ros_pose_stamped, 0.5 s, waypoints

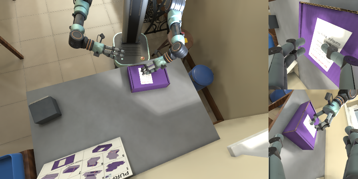R 547 -189 173, 23 91 -34, 36 25 90, 126, tips 0 -74 146, 12 73 146, -12 74 147. L 626 -23 106, 19 -68 -71, -17 69 -70, 33, tips 0 26 146, 12 -25 147, -12 -24 147. Base. Camera 1000 -217 895, -32 13 -94, 10 99 11
right_pose: {position: {x: 0.5471, y: -0.1893, z: 0.1729}, orientation: {x: -0.216, y: -0.791, z: -0.573, w: 0.012}}
right_gripper: {position: 0.1261}
right_thumb: {thumb_x: 0.0000, thumb_y: -0.0742, thumb_z: 0.1459}
right_index: {index_x: 0.0115, index_y: 0.0734, index_z: 0.1464}
right_middle: {middle_x: -0.0115, middle_y: 0.0739, middle_z: 0.1467}
left_pose: {position: {x: 0.6265, y: -0.0231, z: 0.1058}, orientation: {x: -0.117, y: 0.918, z: -0.375, w: 0.055}}
left_gripper: {position: 0.0330}
left_thumb: {thumb_x: 0.0000, thumb_y: 0.0257, thumb_z: 0.1457}
left_index: {index_x: 0.0115, index_y: -0.0245, index_z: 0.1467}
left_middle: {middle_x: -0.0115, middle_y: -0.0244, middle_z: 0.1467}
base: {forward: 0.0000, left: 0.0000, turn_left: 0.000}

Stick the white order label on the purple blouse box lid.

right_pose: {position: {x: 0.5463, y: -0.1899, z: 0.1731}, orientation: {x: -0.216, y: -0.790, z: -0.573, w: 0.012}}
right_thumb: {thumb_x: 0.0000, thumb_y: -0.0756, thumb_z: 0.1453}
right_index: {index_x: 0.0115, index_y: 0.0738, index_z: 0.1463}
right_middle: {middle_x: -0.0115, middle_y: 0.0742, middle_z: 0.1467}
left_pose: {position: {x: 0.5993, y: -0.0264, z: 0.1061}, orientation: {x: -0.110, y: 0.900, z: -0.419, w: 0.041}}
left_gripper: {position: 0.0359}
left_thumb: {thumb_x: 0.0000, thumb_y: 0.0276, thumb_z: 0.1459}
left_index: {index_x: 0.0115, index_y: -0.0245, index_z: 0.1468}
left_middle: {middle_x: -0.0115, middle_y: -0.0243, middle_z: 0.1468}
base: {forward: 0.0002, left: -0.0003, turn_left: 0.000}
